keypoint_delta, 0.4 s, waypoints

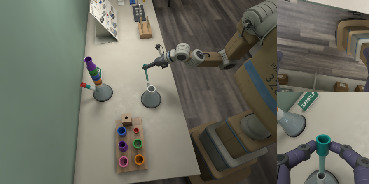R 10 720 610, -73 65 20, 58 44 69, 16, tips 0 -16 145, 0 16 146. L 377 361 -282, 0 100 0, -34 0 94, 126, tips 0 75 146, 0 -74 147. Base. Camera 888, -4 85 52, 100 5 0

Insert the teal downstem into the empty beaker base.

R506529476511509506494496486t500518491i500474487 L500500500 B500500500
